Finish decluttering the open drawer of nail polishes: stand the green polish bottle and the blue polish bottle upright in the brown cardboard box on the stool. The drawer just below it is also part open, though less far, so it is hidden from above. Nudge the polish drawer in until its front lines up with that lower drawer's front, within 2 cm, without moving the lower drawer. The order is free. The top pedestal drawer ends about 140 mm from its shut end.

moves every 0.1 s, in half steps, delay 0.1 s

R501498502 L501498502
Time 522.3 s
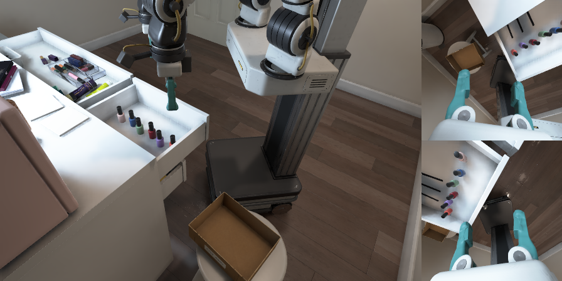C545 R458601456500600500486500599072e516504485 L484586366500600500487500599072e543497403

R502504503498494504500 L497504507500504500500
R502514503495484508460 L492512514500512500478
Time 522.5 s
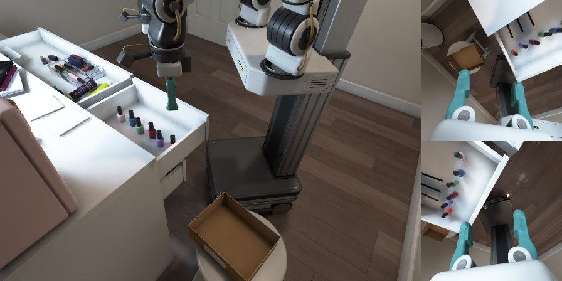C545 R458601456500600500486500599072e516504485 L484586366500600500487500599072e543497403

R504532507493476511460 L481526530500520500500
R507550512491470515460 L468542548500522500500
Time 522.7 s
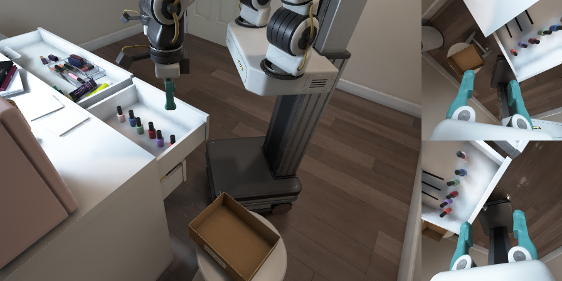C545 R458604456496600497477502597053e516504486 L482589369500600500494500600050e541497403

R509568518490468518460 L457556559500524500500
R510580520490466518467 L452562567500524500500
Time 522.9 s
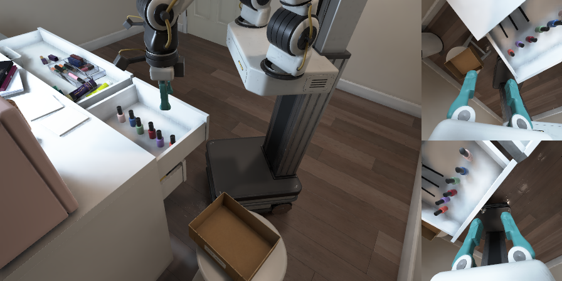C545 R459611458491599493466503594032e514505487 L477594375500600500502500600050e537499402

R512588520490466518500 L449566571498526501500
R512588520490464518500 L448568572499528503500
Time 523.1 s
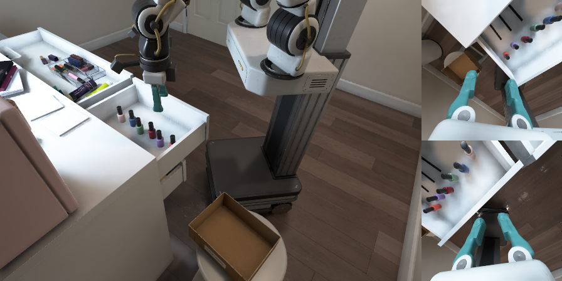C545 R459620460486598488455504589000e510507488 L472601381501600500511500599050e531501401

R512588520488464519500 L447568570501528502500
R512588520488464519500 L447566570501528502500
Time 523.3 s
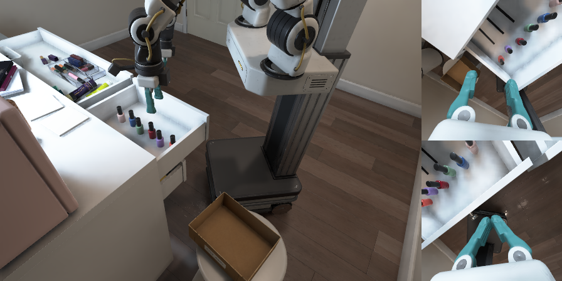C545 R460627461483597484446504584000e507509489 L468607387500600500518500598050e528503401

R511584519490466518500 L448566569499528503500
R510576517490468518500 L448566572499528503500
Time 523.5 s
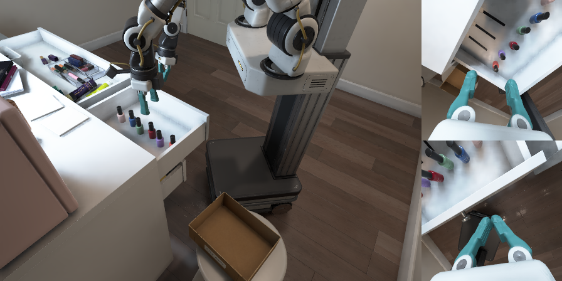C545 R461638463478595477434503575000e497517495 L461615395500600500530500595050e518509402

R510558513489470516500 L449566571501528502500
R508538509491472515500 L448568569500528500500
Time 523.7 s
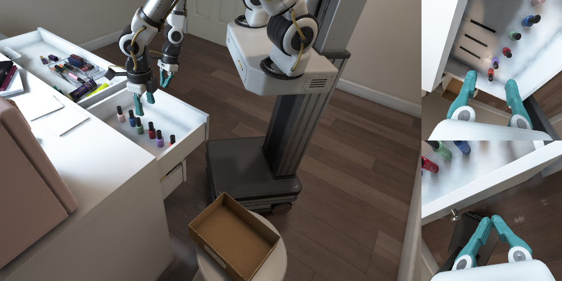C545 R462645465476593471426502568000e492523500 L456622402500600500539500592050e512515403

R505518504493480511500 L449566566501526502500
R503506501 L452562564499524503500
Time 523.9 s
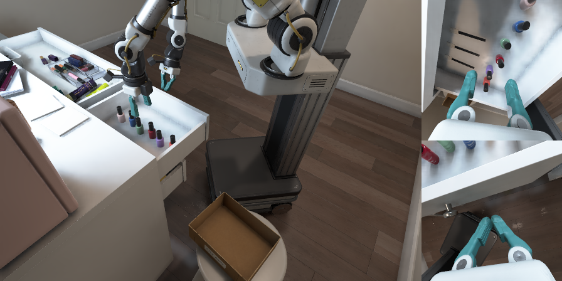C545 R463647465475591467421500562000e490526503 L450629409501600500548499588050e506521405

L461548552499522503500
L472532536499522503500
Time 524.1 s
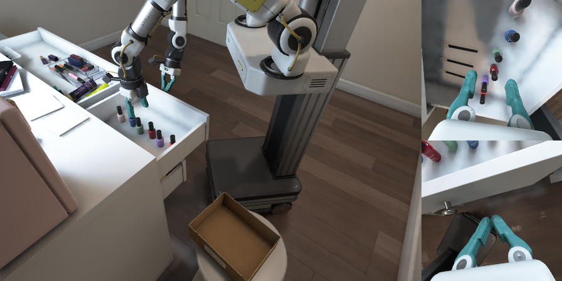C545 R463647465474591466421500561000e490526504 L446635415501600500555500584050e501527408

R503498501500498500500 L485516518501516502500
L495506508
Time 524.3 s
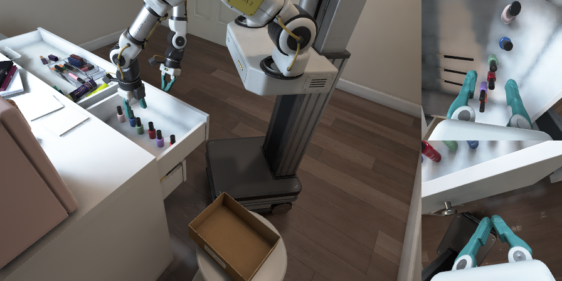C545 R463647465474591466420500561000e490526504 L444637417501600500560500580050e500530409

R500498500500500500500
hold
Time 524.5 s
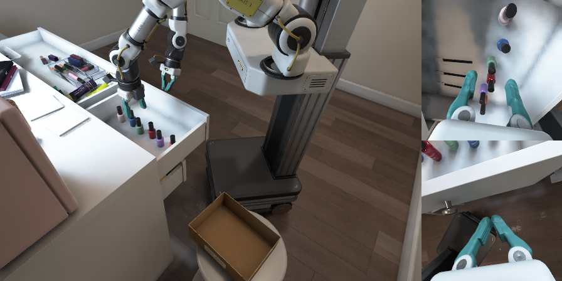C545 R463647465475591466420500560000e490526504 L444637417500600500560500580050e500530409

hold
hold
hold
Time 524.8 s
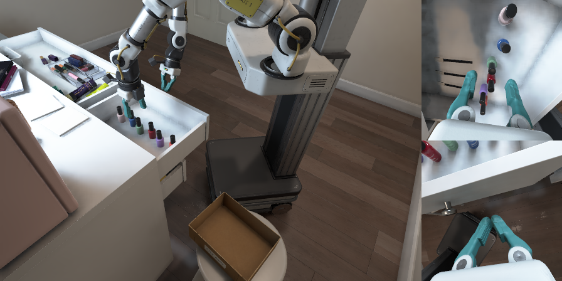C545 R463647465475591466420500561000e490526504 L444637417500600500560500580050e500530409

R503498501 L502496499
hold
R503498501
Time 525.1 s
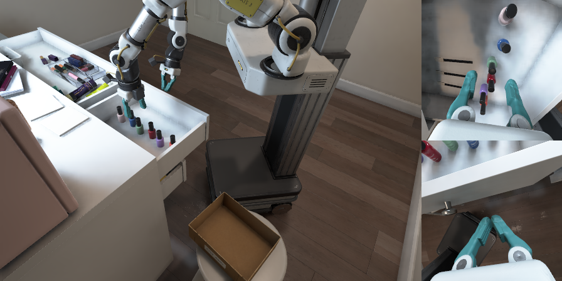C545 R463647465475591466420500561000e490526504 L444637417500600500560500580050e500530409

L503498501
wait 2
L503510501
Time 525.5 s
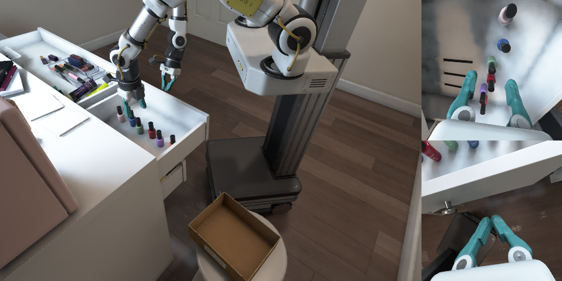C545 R463647465474591466420500561000e490526504 L444637417500600500560500580050e500529409

L503524501
L503550501
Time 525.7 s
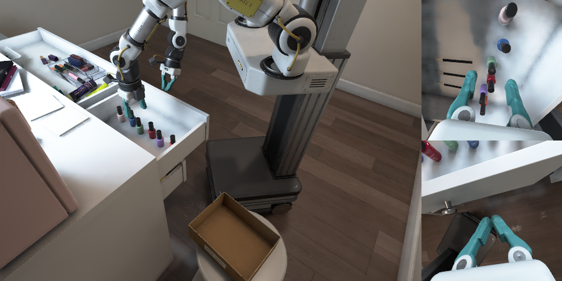C545 R463647465474591466420500561000e490526504 L444639417500600500560500580050e499531409

L503570501
L503576501
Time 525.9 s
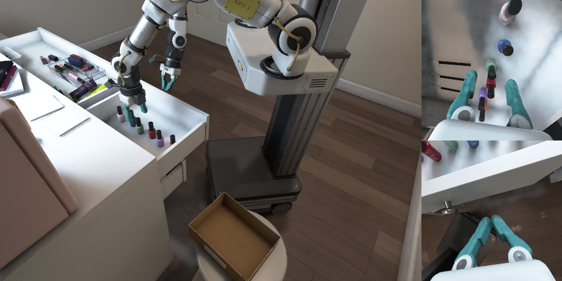C545 R463647465474591466420500561000e490526504 L445644417500600500560500580050e498533409

L502566499
L502548499499500503500
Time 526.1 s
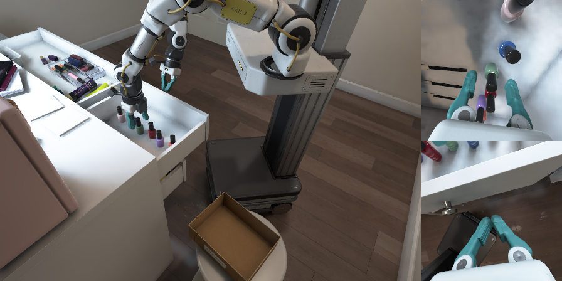C545 R463647465474591466420500561000e490526504 L444653417501600500560500580050e495541409

L503530501
L503514501
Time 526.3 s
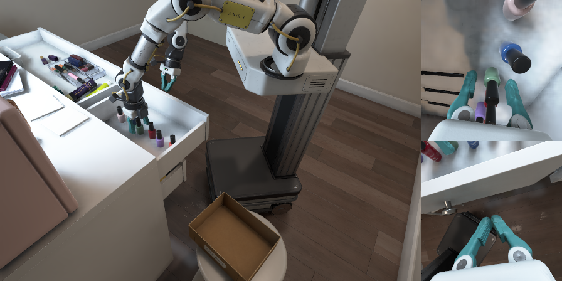C545 R463647465474591466420500561000e490526504 L445656417500600500560500580050e494543409

hold
hold
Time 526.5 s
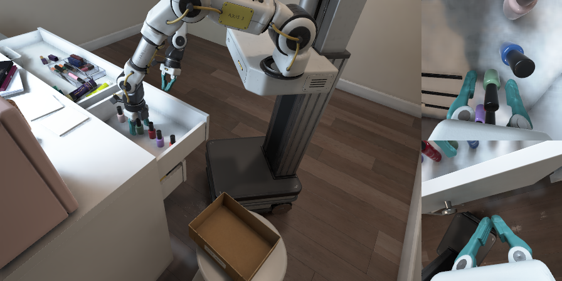C545 R463647465474591466420500561000e490526504 L445658417500600500560500580050e494544410

L502498499500500500460
L503498501500500500460
L501498502500500500460
hold
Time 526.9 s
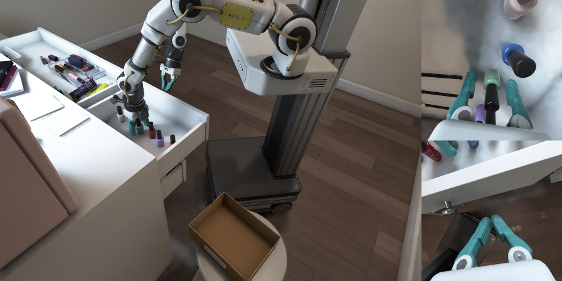C545 R463647465475591466420500561000e490526504 L445658417500600500560500580050e494544410

L502500499500500500460
L502500499500500500471
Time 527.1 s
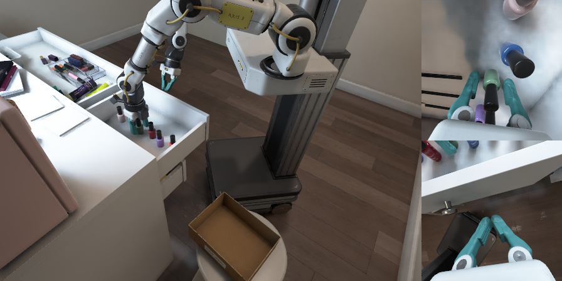C545 R463647465475591466420500561000e490526504 L445658417500600500560500580028e494544410

L502498499
L502488499
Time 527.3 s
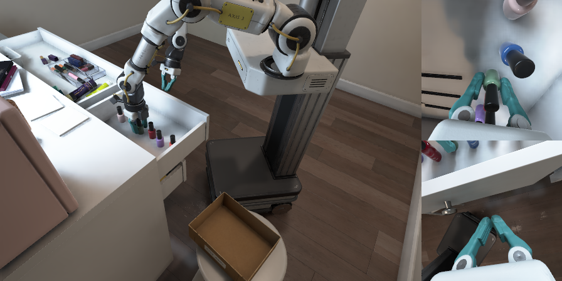C545 R463647465474591466420500561000e490526504 L445658417500600500560500580025e494545410

L502474499
L503450501
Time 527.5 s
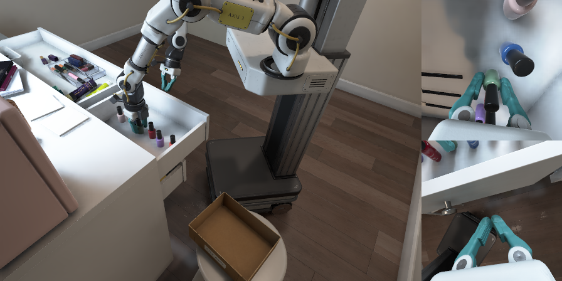C545 R463647465475591466420500561000e490526504 L445656417500600500560500580025e494543410

L501430502
L500418500
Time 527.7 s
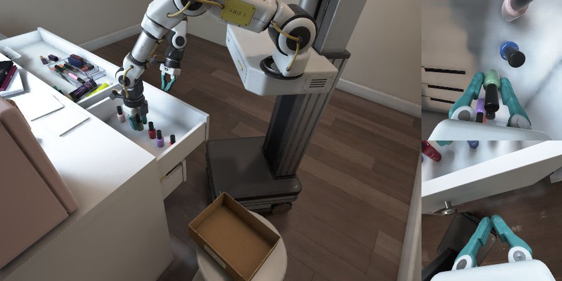C545 R463647465475591466420500561000e490526504 L445649417499600500560501580025e496537409

L502420499
L502438499
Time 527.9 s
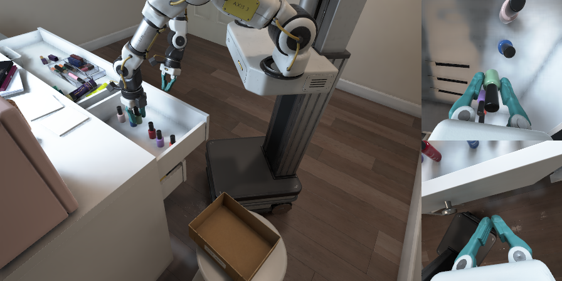C545 R463647465475591466420500561000e490526504 L445643417499600500560501580025e497535409

L501460502
L501480502
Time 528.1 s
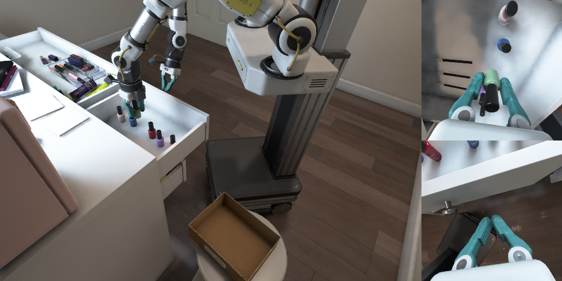C545 R463647465475591466420500561000e490526504 L445637417500600500560501580025e500530409

hold
hold
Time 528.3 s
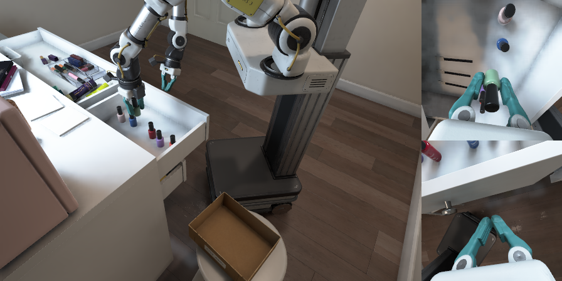C545 R463647465475591466420500561000e490526504 L445636417500600500560500580025e500529409

hold
L511496491
L524494478
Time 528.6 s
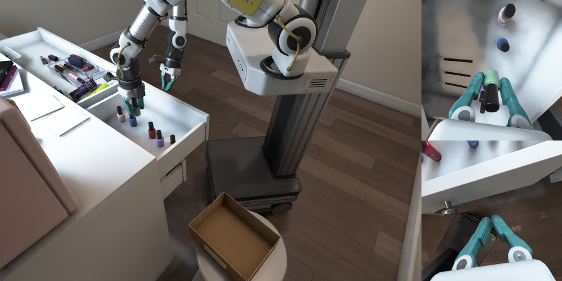C545 R463647465475591466420500561000e490526504 L445636417500600500560500580025e500529409

L544488457
L561484439
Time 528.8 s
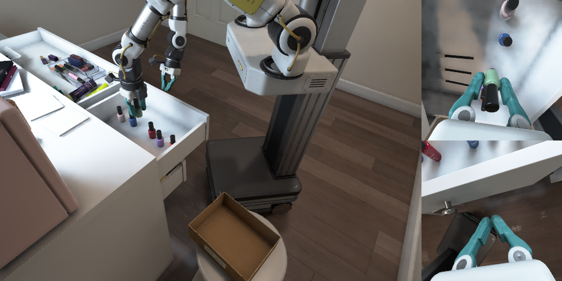C545 R463647465475591466420500561000e490526504 L449635413499600500560501580025e503525407

L575480426
L580480421
